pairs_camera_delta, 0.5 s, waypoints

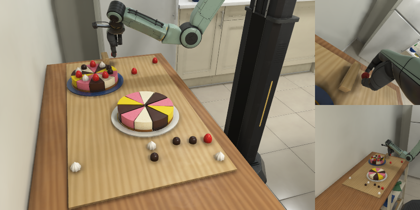R -223 -269 1350, -1 84 55, -22 -54 82, 9, tips 19 37 149, 21 78 150, 8 52 82, -14 50 74. Base. Camera 579, 1 -84 -55

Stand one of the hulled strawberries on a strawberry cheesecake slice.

position x=+38 y=+32 z=-162 rotation rx=+0.3 ry=-29.0 rz=-18.4 grip=-9 thumb thumb_x=+0 thumb_y=+4 thumb_z=-1 index index_x=+0 index_y=-4 index_z=-1 middle middle_x=+0 middle_y=+0 middle_z=+0 ring ring_x=+0 ring_y=+0 ring_z=+0 | base forward=+0 left=+0 turn_left=+0.0
